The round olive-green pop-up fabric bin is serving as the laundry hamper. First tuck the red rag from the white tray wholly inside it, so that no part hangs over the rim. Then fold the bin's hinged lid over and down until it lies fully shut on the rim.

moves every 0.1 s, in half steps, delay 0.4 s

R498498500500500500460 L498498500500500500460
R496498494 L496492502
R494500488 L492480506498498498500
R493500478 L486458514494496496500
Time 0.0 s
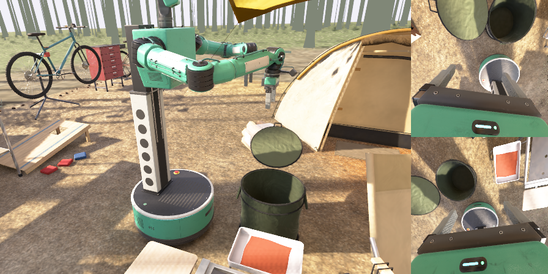C524 R575594544499600500460500408110e495549496 L570596674500600500460500409110e539552761

R491500470 L477436523492494494500
R487500458500502498500 L471416531492494494500
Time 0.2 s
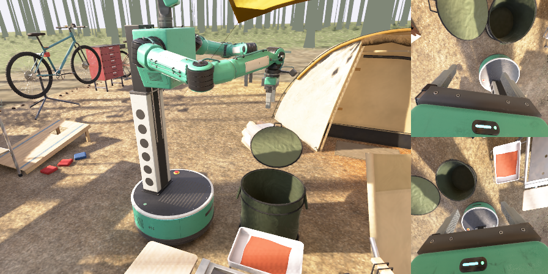C524 R575594544499600500460500408087e495549496 L570596674500600500460500409094e539552761

R483502444 L467404533492492494500
R482504434 L465400535492492494500
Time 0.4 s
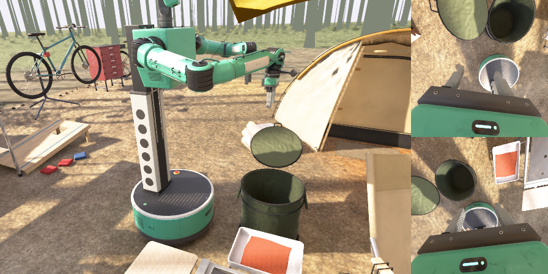C524 R574594542499600500460500408070e494549495 L569594675500600499461499408070e538551761

R482506428500500498500 L465400535492492494500
R482506428 L463400533492490494500
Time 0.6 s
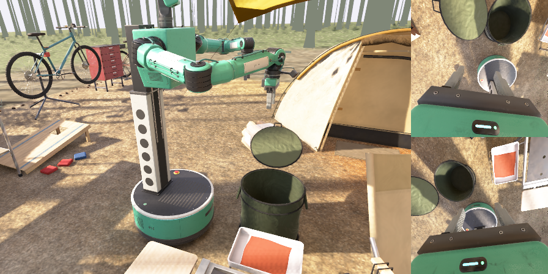C524 R574594540499600500460500408070e493549494 L568589677502600497462498408070e534546765

R482504428498502498500e465494475 L459402533490490494500
R482504428 L455402533490490494500
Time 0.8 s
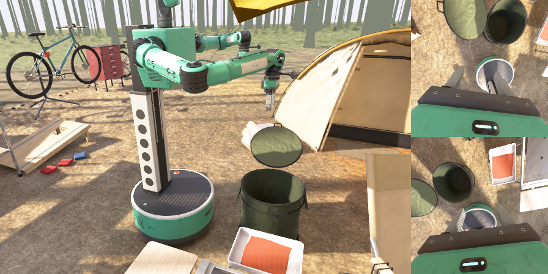C524 R572594532500600500459500409070e490549491 L563576681505600493465495406070e529539769

R482502428 L453404533490490494500e425468520
R482504428 L449406533490490492500e426478514
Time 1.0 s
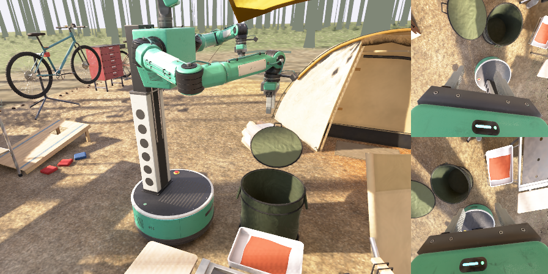C524 R570595525501600500459501409070e486549488 L560566685508599490468493406070e521531773

R482504428498502498500 L447410533490490490500e418482514
R482504426 L439412531490488488500
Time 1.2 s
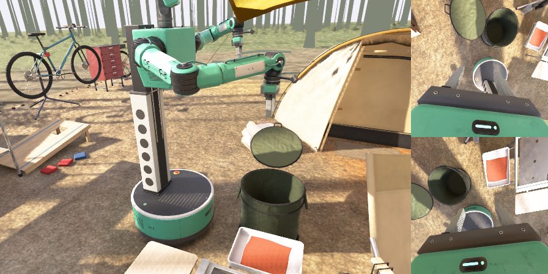C524 R569596517501600500459500409070e482549486 L556556688511599487471491405070e513524777

R482504428 L433416528490488488500
R482504428500502498500 L427420528490488486500
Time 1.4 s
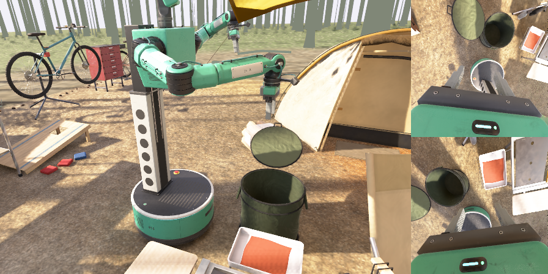C524 R567596510501600500459500409070e478548483 L550546692514598484474488404070e504520779

R482504428 L423426526490488484500
R482504430 L417432526488488482500
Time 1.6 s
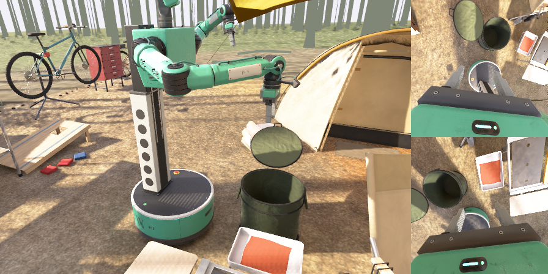C524 R565597502502600499458500409070e475548481 L545537695519596481478485404070e494518781

R484504434498500498500 L413440524488486480500e414534496
R485504444e482490492 L409446524489486478500
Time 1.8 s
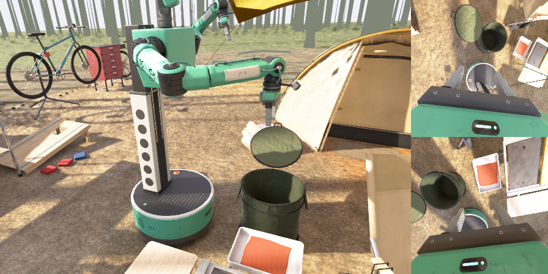C524 R564598495502600499458500409070e472548480 L538528698525594478481483403070e484517782

R489502456e486490494 L405450522489486478500
R491500468e494498498 L403454522489486478500
